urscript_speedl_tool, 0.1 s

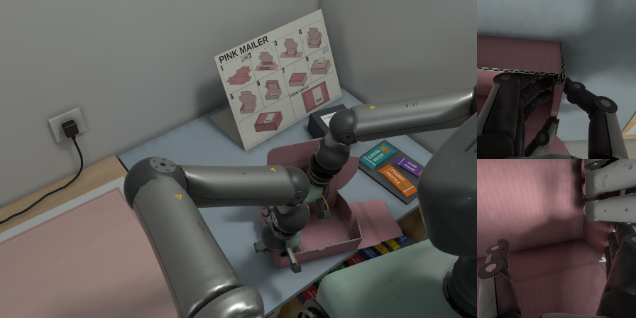R 152 997 705, -26 96 -7, -92 -27 -29, 126, tips 0 -76 145, 23 77 145, 0 76 146, -23 76 146. L 93 1019 629, -7 96 26, -96 0 -27, 5, tips 0 12 143, 23 -11 145, 0 -11 146, -23 -11 145. Base. Camera 1059, 0 74 67, 100 0 0

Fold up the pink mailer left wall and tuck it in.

speedl(in_tool([-0.001, -0.020, 0.029, 0.00, 0.00, 0.00]), a=5) # right
rq_move(10) # right
set_thumb([0.000, 0.000, 0.000]) # right
set_index([0.000, 0.000, 0.000]) # right
set_middle([0.000, 0.000, 0.000]) # right
set_ring([0.000, 0.000, 0.000]) # right
speedl(in_tool([0.000, 0.000, 0.000, 0.00, 0.00, 0.00]), a=5) # left
rq_move(254) # left
set_thumb([0.000, 0.000, 0.000]) # left
set_index([0.000, 0.000, 0.000]) # left
set_middle([0.000, 0.000, 0.000]) # left
set_ring([0.000, 0.000, 0.000]) # left
set_base([0.000, 0.000, 0.00])
